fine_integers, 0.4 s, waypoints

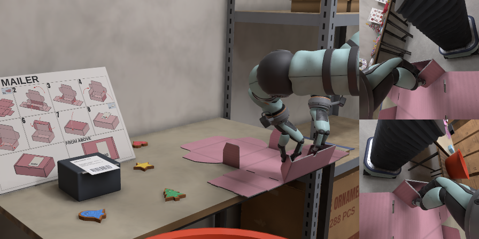R 509 -93 54, 24 0 -97, -67 72 -17, 0, tips 13 34 104, 18 43 106, 5 44 105. L 511 56 55, 24 0 -97, 68 71 17, 0, tips 13 -36 103, 18 -45 105, 4 -46 105. Base. Camera -171 1102 471, 70 -67 -25, -69 -73 1
50866,-9295,5445,-10884,27051,-1336,0,1317,3439,10388,1798,4278,10567,491,4399,10492,51070,5574,5503,11100,26928,1317,0,1278,-3628,10337,1812,-4491,10482,426,-4566,10484,0,0,0

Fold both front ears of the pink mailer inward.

51911,-10968,5865,-6623,28270,-809,37,1578,5487,9389,1594,2637,9770,438,3776,10181,52154,7229,5920,6879,28211,871,0,1580,-5529,9339,1658,-3080,9799,424,-3853,10110,18,3,2
